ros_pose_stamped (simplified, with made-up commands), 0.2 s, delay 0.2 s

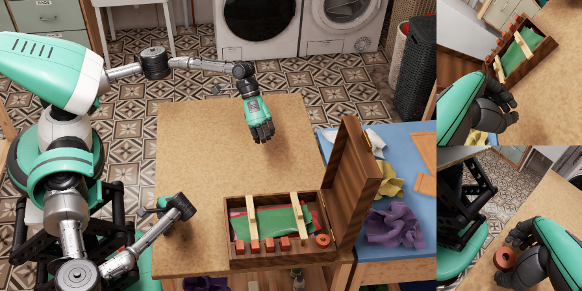R 296 -209 27, -20 -2 -98, -7 100 0, 51, tips 15 14 124, 21 80 126, 4 80 125, -12 80 121, -28 83 110. L 643 -30 141, 24 -8 -97, 9 99 -6, 4, tips 15 -38 125, 21 -56 125, 4 -56 125, -12 -57 121, -27 -59 109. Base. Camera 333 -1077 1171, 12 71 -70, 98 -20 -4
right_pose: {position: {x: 0.2958, y: -0.2087, z: 0.0265}, orientation: {x: 0.033, y: -0.994, z: 0.004, w: 0.100}}
right_gripper: {position: 0.0515}
right_thumb: {thumb_x: 0.0149, thumb_y: 0.0137, thumb_z: 0.1244}
right_index: {index_x: 0.0211, index_y: 0.0799, index_z: 0.1255}
right_middle: {middle_x: 0.0036, middle_y: 0.0803, middle_z: 0.1250}
right_ring: {ring_x: -0.0122, ring_y: 0.0805, ring_z: 0.1213}
right_little: {little_x: -0.0276, little_y: 0.0831, little_z: 0.1096}
left_pose: {position: {x: 0.6428, y: -0.0299, z: 0.1414}, orientation: {x: 0.043, y: 0.991, z: -0.034, w: 0.120}}
left_gripper: {position: 0.0037}
left_thumb: {thumb_x: 0.0151, thumb_y: -0.0377, thumb_z: 0.1245}
left_index: {index_x: 0.0209, index_y: -0.0564, index_z: 0.1252}
left_middle: {middle_x: 0.0040, middle_y: -0.0565, middle_z: 0.1251}
left_ring: {ring_x: -0.0124, ring_y: -0.0568, ring_z: 0.1215}
left_little: {little_x: -0.0274, little_y: -0.0591, little_z: 0.1092}
base: {forward: 0.0000, left: 0.0000, turn_left: 0.000}

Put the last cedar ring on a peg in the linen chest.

right_pose: {position: {x: 0.2965, y: -0.2088, z: 0.0203}, orientation: {x: 0.033, y: -0.995, z: 0.004, w: 0.099}}
right_gripper: {position: 0.0490}
right_thumb: {thumb_x: 0.0150, thumb_y: 0.0165, thumb_z: 0.1244}
right_index: {index_x: 0.0211, index_y: 0.0774, index_z: 0.1255}
right_middle: {middle_x: 0.0037, middle_y: 0.0779, middle_z: 0.1250}
right_ring: {ring_x: -0.0122, ring_y: 0.0781, ring_z: 0.1213}
right_little: {little_x: -0.0276, little_y: 0.0817, little_z: 0.1096}
left_gripper: {position: 0.0039}
left_thumb: {thumb_x: 0.0152, thumb_y: -0.0374, thumb_z: 0.1246}
left_index: {index_x: 0.0212, index_y: -0.0567, index_z: 0.1250}
left_middle: {middle_x: 0.0040, middle_y: -0.0567, middle_z: 0.1252}
left_ring: {ring_x: -0.0125, ring_y: -0.0568, ring_z: 0.1215}
left_little: {little_x: -0.0273, little_y: -0.0595, little_z: 0.1091}
